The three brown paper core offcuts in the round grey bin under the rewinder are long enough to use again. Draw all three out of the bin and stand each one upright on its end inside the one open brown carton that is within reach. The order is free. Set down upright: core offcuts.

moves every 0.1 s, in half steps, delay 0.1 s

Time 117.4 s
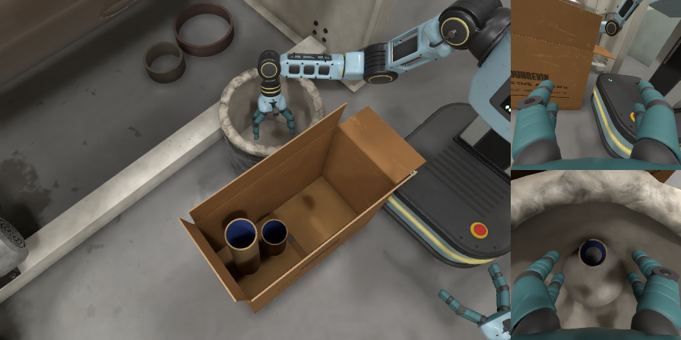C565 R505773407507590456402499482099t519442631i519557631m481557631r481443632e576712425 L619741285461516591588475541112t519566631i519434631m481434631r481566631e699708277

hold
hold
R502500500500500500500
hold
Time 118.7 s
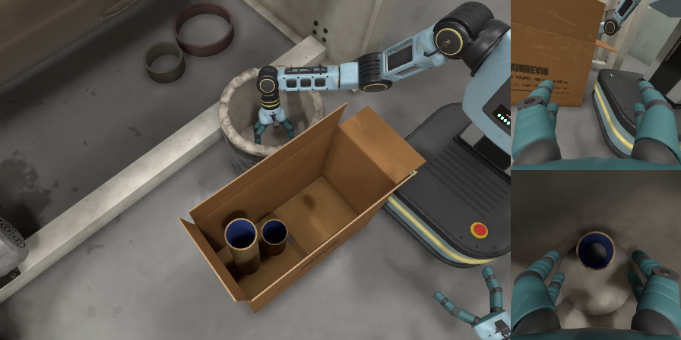C565 R505785407509590458402500480099t519442631i519557631m481557631r481443632e575720425 L619750285461516591588475541112t519566631i519434631m481434631r481566631e699715277

hold
R502504498t499501500i500499500
R504530486t500502501i500497501m500497501r500502501
R508560474t500506501i500491501m500491501r500508501
R508586466t500501500i500498500m500499500r500501500
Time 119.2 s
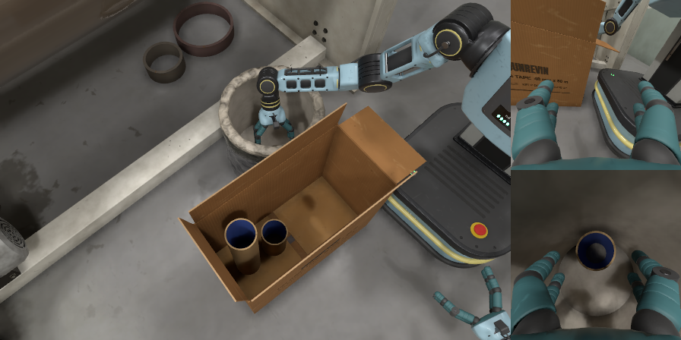C565 R505786407509590458402500480097t519443631i519557631m481557631r481443632e575721424 L619750285461516591588475541112t519566631i519434631m481434631r481566631e699716277

R507594464t500504501i500494501m500494501r500505501
R508586470t500500499i500502499m500502499r500499499
R508570478t500502500i500496500m500496500r500503500
R506544488t500505500i500491500m500491500r500508500
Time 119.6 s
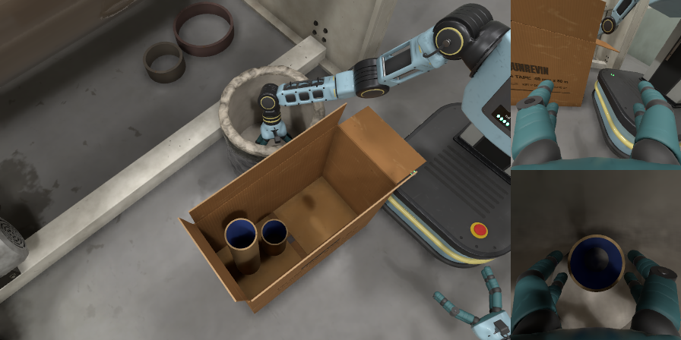C565 R507800401509590457402500480088t519447632i519552632m481551632r481448632e572720419 L619750285461516591588475541112t519566631i519434631m481434631r481566631e699716277

R502522494t500499499i500502499m500502499r500498499
hold
Rt500504499i500497499m500504499r500502499
Rt500512500i500489499r500510499
